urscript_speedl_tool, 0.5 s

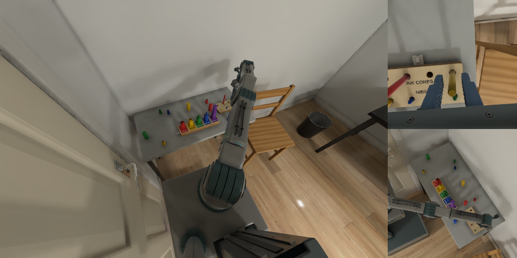R 324 685 818, -4 100 9, 92 0 38, 28. Base. Head -19 55. Camera 774, 0 82 57, 100 0 0

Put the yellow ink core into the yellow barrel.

speedl(in_tool([0.003, 0.000, -0.034, 0.00, 0.00, 0.00]), a=5)
rq_move(235)
set_base([0.000, 0.000, 0.000])
set_head([0.00, 0.00])
